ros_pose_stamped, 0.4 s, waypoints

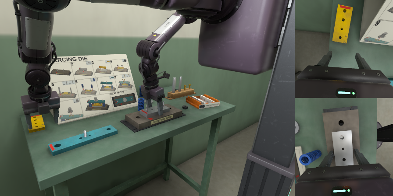R 374 20 45, -3 -23 -97, -99 11 0, 69. L 540 451 53, 31 -3 -95, -10 -100 0, 76. Base. Camera -177 614 391, 67 -66 -34, -69 -72 4
right_pose: {position: {x: 0.3743, y: 0.0196, z: 0.0450}, orientation: {x: 0.664, y: -0.738, z: 0.078, w: 0.088}}
right_gripper: {position: 0.0688}
left_pose: {position: {x: 0.5404, y: 0.4508, z: 0.0533}, orientation: {x: 0.986, y: -0.048, z: 0.159, w: 0.010}}
left_gripper: {position: 0.0760}
base: {forward: 0.0000, left: 0.0000, turn_left: 0.000}

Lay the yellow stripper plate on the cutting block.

right_pose: {position: {x: 0.3742, y: 0.0202, z: 0.0496}, orientation: {x: 0.664, y: -0.739, z: 0.078, w: 0.088}}
left_pose: {position: {x: 0.5444, y: 0.4507, z: 0.0572}, orientation: {x: 0.986, y: -0.048, z: 0.158, w: 0.010}}
base: {forward: 0.0001, left: 0.0000, turn_left: 0.000}
